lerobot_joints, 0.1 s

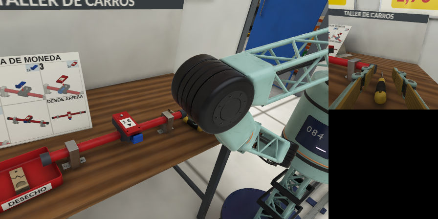R joints 9 94 144 -106 102 56, 347 -375 896, 17 -98 -12, -99 -17 0, 60. Torso joints 286. Base. Camera 980 128 1420, -55 -63 -55, -80 59 12
{"j1.pos": 9.5, "j2.pos": 94.5, "j3.pos": 144.3, "j4.pos": -106.0, "j5.pos": 102.5, "j6.pos": 55.7, "grip.pos": 34, "t1.pos": 285.6, "forward.pos": 0.0, "left.pos": 0.0, "turn_left.pos": 0.0}

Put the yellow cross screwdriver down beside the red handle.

{"j1.pos": 9.2, "j2.pos": 89.9, "j3.pos": 146.6, "j4.pos": -105.2, "j5.pos": 101.8, "j6.pos": 53.9, "grip.pos": 34, "t1.pos": 285.7, "forward.pos": 0.0, "left.pos": 0.0, "turn_left.pos": 0.0}
